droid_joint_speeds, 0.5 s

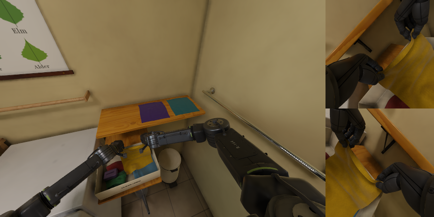R joints 71 29 -105 86 22 -43 80, 603 -71 140, 17 4 -99, 95 26 17, 0, tips 12 41 102, 18 47 105, 3 46 105, -10 39 101, -23 44 92. L joints 49 29 -71 86 19 -50 53, 602 73 140, 16 -5 -99, -95 25 -17, 0, tips 14 -39 102, 19 -47 106, 3 -43 104, -11 -39 102, -23 -41 92. Torso joints 804. Base. Head -20 35. Camera 138 -30 751, 76 -28 -58, -34 -94 0

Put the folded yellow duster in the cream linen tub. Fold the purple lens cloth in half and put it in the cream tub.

[-0.28, 0.03, 0.09, 0.01, -0.58, -0.01, 0.30, 1.00, 0.000, 0.000, 0.000, 0.000, 0.000, 0.000, 0.000, 0.000, 0.000, 0.000, 0.000, 0.000, 0.000, 0.000, 0.000, -0.26, 0.01, 0.06, 0.01, -0.47, 0.18, 0.23, 1.00, -0.002, 0.023, 0.012, 0.001, -0.011, 0.005, -0.001, -0.004, 0.003, 0.000, 0.000, 0.000, 0.000, 0.000, 0.000, -0.001, 0.000, 0.000, 0.000, 0.00, 0.00]
